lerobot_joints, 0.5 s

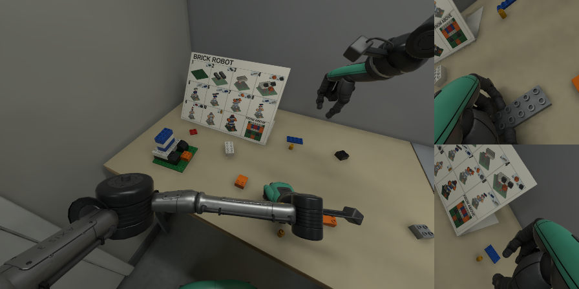R joints 99 79 -79 115 78 -71 32, 494 -308 244, 0 0 -100, 100 10 0, 15, tips 15 26 124, 15 68 126, 6 44 75, -10 40 66, -21 39 60. L joints 61 -6 -93 94 20 -94 91, 336 -199 -4, -1 -1 -100, -99 13 1, 16, tips 17 -25 107, 17 -67 108, 6 -44 64, -10 -41 57, -22 -41 52. Torso joints 280. Base. Head -2 40. Camera 123 -3 487, 71 -3 -70, -4 -100 0
{"right_j1.pos": 99.2, "right_j2.pos": 78.8, "right_j3.pos": -79.3, "right_j4.pos": 115.0, "right_j5.pos": 77.9, "right_j6.pos": -71.5, "right_j7.pos": 32.5, "right_grip.pos": 16, "right_thumb_x.pos": 15.0, "right_thumb_y.pos": 25.8, "right_thumb_z.pos": 124.4, "right_index_x.pos": 14.8, "right_index_y.pos": 67.8, "right_index_z.pos": 125.6, "right_middle_x.pos": 6.3, "right_middle_y.pos": 43.6, "right_middle_z.pos": 74.6, "right_ring_x.pos": -9.6, "right_ring_y.pos": 40.1, "right_ring_z.pos": 65.8, "right_little_x.pos": -21.1, "right_little_y.pos": 39.4, "right_little_z.pos": 59.7, "left_j1.pos": 61.1, "left_j2.pos": -6.4, "left_j3.pos": -93.0, "left_j4.pos": 94.3, "left_j5.pos": 19.8, "left_j6.pos": -93.9, "left_j7.pos": 91.0, "left_grip.pos": 16, "left_thumb_x.pos": 16.8, "left_thumb_y.pos": -24.9, "left_thumb_z.pos": 106.7, "left_index_x.pos": 17.2, "left_index_y.pos": -67.1, "left_index_z.pos": 107.5, "left_middle_x.pos": 6.5, "left_middle_y.pos": -43.9, "left_middle_z.pos": 63.6, "left_ring_x.pos": -9.6, "left_ring_y.pos": -41.3, "left_ring_z.pos": 57.2, "left_little_x.pos": -21.6, "left_little_y.pos": -41.2, "left_little_z.pos": 51.5, "t1.pos": 279.9, "forward.pos": 0.0, "left.pos": 0.0, "turn_left.pos": 0.0, "pan.pos": -2.1, "tilt.pos": 39.8}

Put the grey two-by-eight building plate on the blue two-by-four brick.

{"right_j1.pos": 99.2, "right_j2.pos": 78.8, "right_j3.pos": -79.3, "right_j4.pos": 115.0, "right_j5.pos": 77.9, "right_j6.pos": -71.5, "right_j7.pos": 32.5, "right_grip.pos": 16, "right_thumb_x.pos": 15.0, "right_thumb_y.pos": 25.5, "right_thumb_z.pos": 124.4, "right_index_x.pos": 14.6, "right_index_y.pos": 68.1, "right_index_z.pos": 125.6, "right_middle_x.pos": 6.2, "right_middle_y.pos": 43.5, "right_middle_z.pos": 75.1, "right_ring_x.pos": -9.7, "right_ring_y.pos": 40.9, "right_ring_z.pos": 66.2, "right_little_x.pos": -20.9, "right_little_y.pos": 39.4, "right_little_z.pos": 60.2, "left_j1.pos": 62.7, "left_j2.pos": -4.8, "left_j3.pos": -90.0, "left_j4.pos": 98.8, "left_j5.pos": 21.7, "left_j6.pos": -97.3, "left_j7.pos": 89.2, "left_grip.pos": 1, "left_thumb_x.pos": 17.7, "left_thumb_y.pos": -33.2, "left_thumb_z.pos": 103.7, "left_index_x.pos": 19.1, "left_index_y.pos": -56.7, "left_index_z.pos": 104.0, "left_middle_x.pos": 6.5, "left_middle_y.pos": -45.5, "left_middle_z.pos": 62.2, "left_ring_x.pos": -10.5, "left_ring_y.pos": -42.0, "left_ring_z.pos": 56.7, "left_little_x.pos": -21.3, "left_little_y.pos": -41.3, "left_little_z.pos": 51.2, "t1.pos": 279.9, "forward.pos": 0.1, "left.pos": 0.0, "turn_left.pos": 0.0, "pan.pos": -2.1, "tilt.pos": 39.8}
